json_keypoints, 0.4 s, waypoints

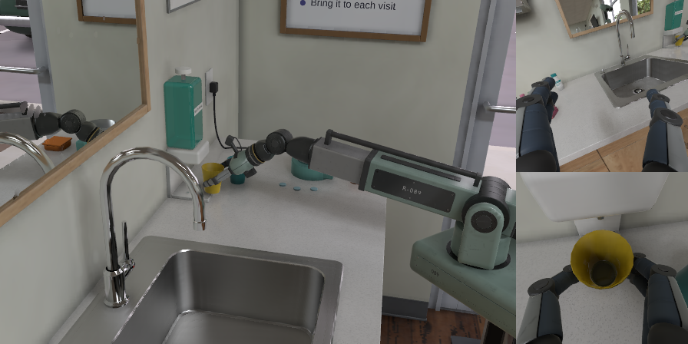R 462 -778 57, 51 -63 -59, -78 -63 0, 43, tips 0 -30 145, 12 30 147, -12 30 146. L 662 203 186, 51 -86 -7, -83 -47 -31, 126, tips 0 75 145, 12 -74 147, -12 -74 147. Camera 1155 544 754, -49 -77 -41, -85 53 2
{"right": {"points": [400.9, -702.3, 127.4, 486.4, -758.2, 57.1, 437.5, -797.6, 56.9], "thumb": [0.0, -29.7, 145.1], "index": [11.5, 30.0, 146.7], "middle": [-11.5, 30.4, 146.5]}, "left": {"points": [600.9, 305.9, 194.6, 602.1, 169.0, 163.3, 722.7, 237.5, 209.1], "thumb": [0.0, 75.2, 145.4], "index": [11.5, -74.1, 146.5], "middle": [-11.5, -74.1, 146.5]}}

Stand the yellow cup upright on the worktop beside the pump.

{"right": {"points": [433.1, -633.7, 135.4, 523.9, -676.1, 65.1, 493.5, -713.6, 65.0], "thumb": [0.0, -21.2, 143.2], "index": [11.5, 24.4, 145.7], "middle": [-11.5, 23.7, 145.4]}, "left": {"points": [600.9, 306.0, 194.5, 602.1, 169.0, 163.3, 722.8, 237.5, 209.0]}}
